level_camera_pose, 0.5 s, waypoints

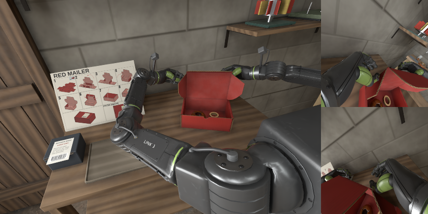R 269 352 726, -92 40 4, 4 0 100, 17, tips 16 34 123, 21 65 125, 4 68 124, -13 67 122, -28 69 109. L 84 351 733, 91 41 -4, -4 -1 -100, 18, tips 16 -34 122, 21 -66 124, 4 -68 124, -12 -68 121, -28 -69 109. Base. Camera 1379, -4 57 82, 100 8 0
R567588432408540504504500600017t500500500i500500500m500500500r500500500l500500500 L521588433591541496496499400018t500500500i500500500m500500500r500500500l500500500 B500500500

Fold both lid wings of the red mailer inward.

R564588432408540504504500600010t499501502i500494501m500492501r500492500l500492500 L524588434591541496496499400005t500492498i500507499m500507500r500507500l500506500
